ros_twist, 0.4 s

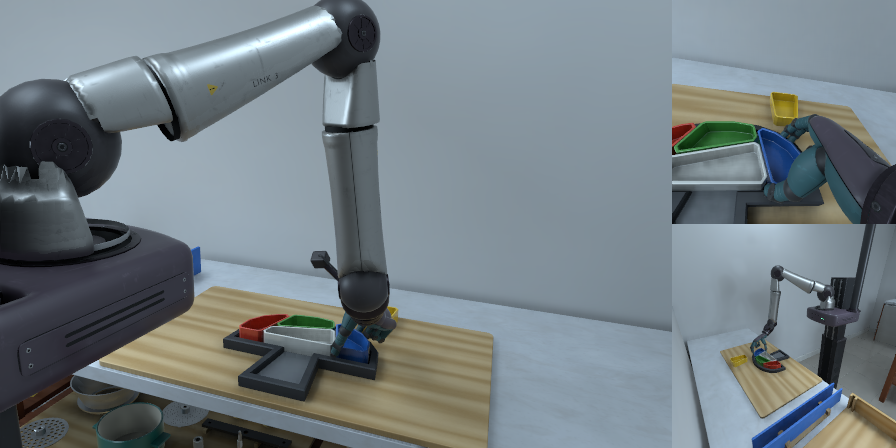R 523 -132 53, 14 41 -90, 97 -22 5, 71, tips 15 1 124, 24 90 126, 7 86 125, -10 43 56, -22 42 51. Base. Camera -260 -448 501, 88 40 -25, 42 -91 3

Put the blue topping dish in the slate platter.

twist: {linear: {x: 0.000, y: 0.000, z: 0.000}, angular: {x: 0.00, y: 0.00, z: 0.00}}
gripper: {position: 0.089}
thumb: {thumb_x: 0.000, thumb_y: -0.017, thumb_z: 0.000}
index: {index_x: 0.000, index_y: 0.020, index_z: -0.002}
middle: {middle_x: 0.000, middle_y: 0.037, middle_z: 0.000}
ring: {ring_x: 0.001, ring_y: -0.006, ring_z: 0.007}
little: {little_x: 0.002, little_y: -0.007, little_z: 0.008}
cmd_vel: {linear: {x: 0.000, y: 0.000}, angular: {z: 0.000}}
